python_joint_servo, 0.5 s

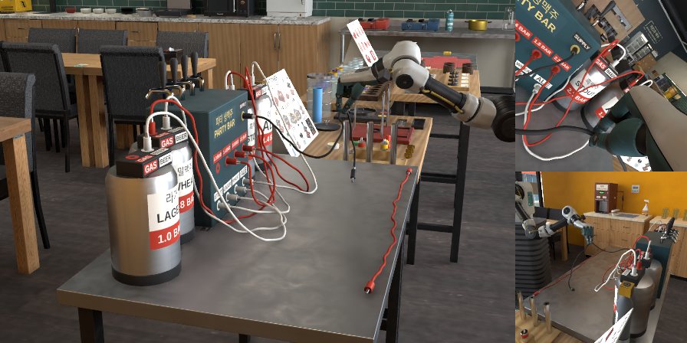R joints 35 20 86 -15 -70 24, 609 -467 261, 22 -32 -92, 80 -48 36, 0, tips 15 40 126, 16 56 127, 6 45 63, -10 43 56, -22 42 51. Torso joints 360. Base. Camera 1074 1253 630, -13 -95 -30, -99 13 0
arm.servo_j([0.604, 0.351, 1.496, -0.254, -1.224, 0.425])
arm.gripper.move(0.000)
arm.move_thumb(0.015, 0.040, 0.126)
arm.move_index(0.016, 0.056, 0.127)
arm.move_middle(0.006, 0.045, 0.063)
arm.move_ring(-0.010, 0.043, 0.056)
arm.move_little(-0.022, 0.042, 0.051)
torso.move(0.360)
base.move(0.000, 0.000, 0.000)

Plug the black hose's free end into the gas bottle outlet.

arm.servo_j([0.628, 0.240, 1.310, -0.241, -1.162, 0.477])
arm.move_thumb(0.017, 0.062, 0.118)
arm.move_index(0.020, 0.035, 0.119)
arm.move_ring(-0.011, 0.044, 0.055)
arm.move_little(-0.021, 0.041, 0.051)
